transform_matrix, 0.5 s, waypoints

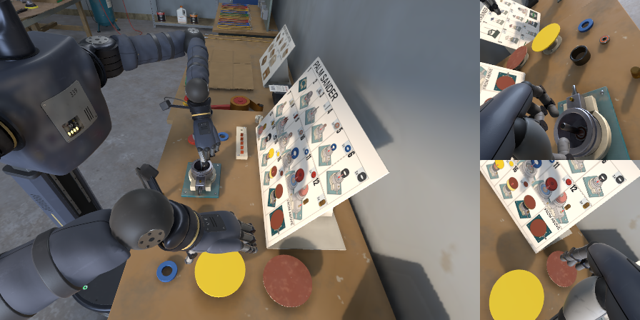R 564 -218 195, 0 0 -100, 79 61 0, 96, tips 15 -12 123, 21 106 124, 4 106 125, -13 107 122, -28 104 102. L 421 107 90, -1 1 -100, -50 87 2, 19, tips 17 -23 107, 17 -70 108, 6 -45 63, -10 -43 56, -22 -42 51. Base. Camera 624 -430 656, -10 70 -70, 98 20 6
right matrix: -0.615 0.789 0.003 0.564 0.789 0.615 0.000 -0.218 -0.002 0.002 -1.000 0.195; gripper: 0.096; thumb: 0.015 -0.012 0.123; index: 0.021 0.106 0.124; middle: 0.004 0.106 0.125; ring: -0.013 0.107 0.122; little: -0.028 0.104 0.102
left matrix: -0.867 -0.499 -0.008 0.421 -0.499 0.867 0.014 0.107 0.000 0.017 -1.000 0.090; gripper: 0.019; thumb: 0.017 -0.023 0.107; index: 0.017 -0.070 0.108; middle: 0.006 -0.045 0.063; ring: -0.010 -0.043 0.056; little: -0.022 -0.042 0.051
base: 0.000 0.000 0.000

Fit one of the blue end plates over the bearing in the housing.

right matrix: -0.615 0.789 0.004 0.564 0.789 0.615 -0.001 -0.218 -0.003 0.002 -1.000 0.196
left matrix: -0.943 -0.332 -0.005 0.423 -0.332 0.943 0.019 0.209 -0.001 0.019 -1.000 0.098; gripper: 0.038; thumb: 0.014 -0.011 0.114; index: 0.015 -0.083 0.115; middle: 0.006 -0.044 0.074; ring: -0.010 -0.042 0.064; little: -0.022 -0.039 0.057
